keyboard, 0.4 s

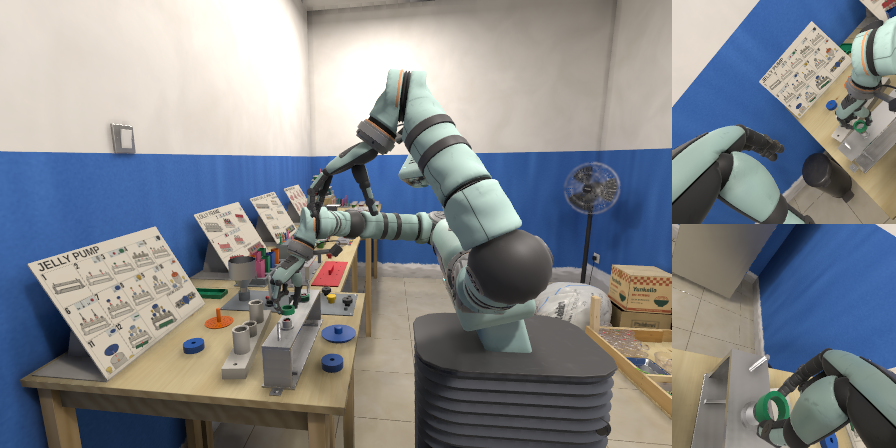R -116 326 750, 1 100 1, -75 1 -67, 17, tips 13 19 105, 13 59 105, 5 38 53. L 12 86 593, 0 100 0, 99 0 -15, 81, tips 13 10 103, 18 -89 104, 3 -90 105. Base. Camera 467, 0 18 98, 100 2 0

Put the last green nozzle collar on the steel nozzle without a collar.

R> f6 s4 x15
